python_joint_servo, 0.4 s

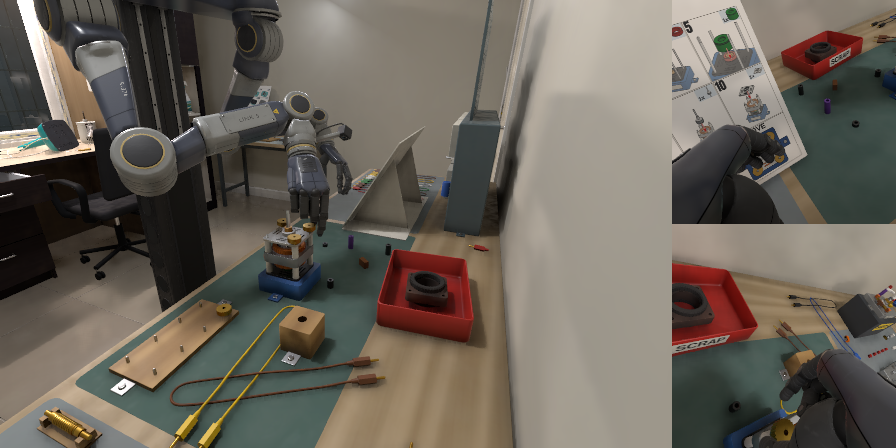R joints 2 41 -70 87 1 -109 98, 455 -9 936, 0 0 -100, 80 -61 0, 24, tips 17 20 125, 15 75 125, 6 43 74, -10 40 66, -22 39 59. L joints 10 -26 48 113 63 -87 -43, 242 307 903, 1 -43 -90, -100 -2 0, 95, tips 15 8 124, 21 -101 126, 4 -102 125, -13 -102 121, -28 -100 105. Torso joints 686. Base. Camera 855 -502 1202, -53 75 -39, 81 59 2
right.servo_j([0.027, 0.709, -1.219, 1.514, 0.019, -1.903, 1.716])
right.gripper.move(0.024)
right.move_thumb(0.017, 0.020, 0.125)
right.move_index(0.015, 0.075, 0.125)
right.move_middle(0.006, 0.043, 0.074)
right.move_ring(-0.010, 0.040, 0.066)
right.move_little(-0.022, 0.039, 0.059)
left.servo_j([0.170, -0.458, 0.836, 1.968, 1.094, -1.518, -0.752])
left.gripper.move(0.095)
left.move_thumb(0.015, 0.008, 0.124)
left.move_index(0.021, -0.101, 0.126)
left.move_middle(0.004, -0.102, 0.125)
left.move_ring(-0.013, -0.102, 0.121)
left.move_little(-0.028, -0.100, 0.105)
torso.move(0.686)
base.move(0.000, 0.000, 0.000)

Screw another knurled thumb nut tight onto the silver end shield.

right.servo_j([0.051, 0.679, -1.238, 1.567, -0.003, -1.933, 1.717])
right.move_thumb(0.015, 0.020, 0.125)
right.move_index(0.015, 0.074, 0.125)
right.move_little(-0.021, 0.039, 0.059)
left.servo_j([0.169, -0.456, 0.837, 1.967, 1.091, -1.518, -0.750])
left.move_little(-0.028, -0.101, 0.104)
